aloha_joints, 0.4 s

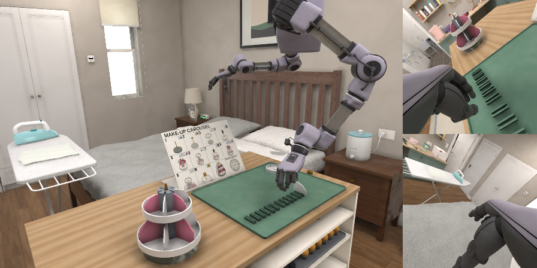R joints -23 54 126 19 -51 44, 439 -411 404, 19 2 -98, 98 -7 19, 96, tips 15 -12 123, 26 105 124, 5 106 125, -16 106 122, -40 102 103. L joints -57 0 89 -77 -29 121, 32 310 108, 0 0 -100, -61 -79 0, 12, tips 15 -34 124, 22 -61 125, 5 -61 125, -11 -40 66, -27 -38 59. Torso joints 737. Base. Camera 75 1344 603, 26 -93 -26, -97 -26 -4
[-1.002, -0.008, 1.560, -1.344, -0.513, 2.111, 0.13, 0.015, -0.034, 0.124, 0.022, -0.061, 0.125, 0.005, -0.061, 0.125, -0.011, -0.040, 0.066, -0.027, -0.038, 0.059, -0.396, 0.949, 2.201, 0.332, -0.887, 0.767, 1.00, 0.015, -0.012, 0.123, 0.026, 0.105, 0.124, 0.005, 0.106, 0.125, -0.016, 0.106, 0.122, -0.040, 0.102, 0.103, 0.737, 0.000, 0.000, 0.000]

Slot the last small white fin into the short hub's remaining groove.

[-1.002, -0.010, 1.559, -1.347, -0.513, 2.113, 0.13, 0.015, -0.033, 0.124, 0.021, -0.061, 0.125, 0.005, -0.061, 0.125, -0.011, -0.040, 0.066, -0.027, -0.038, 0.059, -0.402, 0.957, 2.201, 0.330, -0.882, 0.775, 1.00, 0.015, -0.012, 0.123, 0.026, 0.105, 0.124, 0.005, 0.106, 0.125, -0.016, 0.106, 0.122, -0.040, 0.102, 0.103, 0.737, -0.029, -0.060, -0.002]
